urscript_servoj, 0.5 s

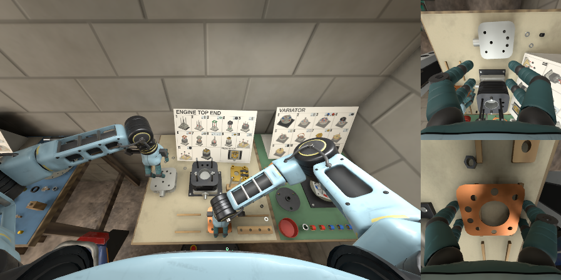R joints 68 15 -128 109 -129 60 112, 238 -40 817, 0 0 -100, -100 -1 0, 103, tips 19 -60 131, 19 59 131, -19 60 131, -19 -59 131. L joints 66 58 -81 119 -107 86 60, 399 206 1004, -1 0 -100, 100 -1 -1, 57, tips 19 37 131, 19 -37 131, -19 -37 131, -19 36 131. Torso joints 833. Base. Head 0 52. Camera 129 1 1526, 62 0 -79, 0 -100 0
servoj([1.1886, 0.2603, -2.2346, 1.9060, -2.2600, 1.0539, 1.9557]) # right
rq_move(20) # right
set_thumb([0.019, -0.060, 0.131]) # right
set_index([0.019, 0.059, 0.131]) # right
set_middle([-0.019, 0.060, 0.131]) # right
set_ring([-0.019, -0.059, 0.131]) # right
servoj([1.1436, 1.0195, -1.4108, 2.0807, -1.8621, 1.5016, 1.0438]) # left
rq_move(124) # left
set_thumb([0.019, 0.037, 0.131]) # left
set_index([0.019, -0.037, 0.131]) # left
set_middle([-0.019, -0.037, 0.131]) # left
set_ring([-0.019, 0.036, 0.131]) # left
set_torso([0.833])
set_base([0.000, 0.000, 0.0000])
set_head([-0.0010, 0.9010])

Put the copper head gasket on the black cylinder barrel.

rq_move(61) # right
set_thumb([0.019, -0.053, 0.133]) # right
set_index([0.019, 0.049, 0.134]) # right
set_middle([-0.019, 0.049, 0.134]) # right
set_ring([-0.019, -0.049, 0.134]) # right
rq_move(75) # left
set_thumb([0.019, 0.055, 0.131]) # left
set_index([0.019, -0.055, 0.131]) # left
set_middle([-0.019, -0.055, 0.131]) # left
set_ring([-0.019, 0.055, 0.131]) # left
set_base([0.000, 0.000, -0.0001])
